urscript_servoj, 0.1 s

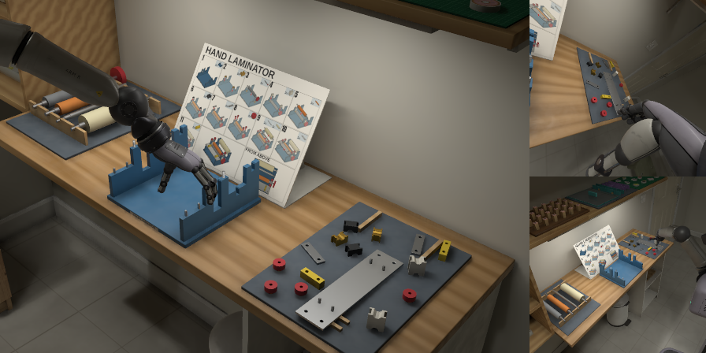R joints 139 -3 -46 99 18 -22 25, 461 -467 1073, -1 0 -100, 35 -94 -1, 81, tips 13 -10 103, 18 89 104, 3 90 105, -11 90 102. Torso joints 816. Base. Camera -387 -1096 1779, 74 40 -54, 49 -87 2
servoj([2.4284, -0.0450, -0.8098, 1.7260, 0.3136, -0.3881, 0.4411])
rq_move(0)
set_thumb([0.013, -0.010, 0.103])
set_index([0.018, 0.089, 0.104])
set_middle([0.003, 0.090, 0.105])
set_ring([-0.011, 0.090, 0.102])
set_torso([0.816])
set_base([0.000, 0.000, 0.0000])

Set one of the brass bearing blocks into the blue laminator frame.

servoj([2.1806, -0.0667, -0.8010, 1.6124, 0.3948, -0.3701, 0.6193])
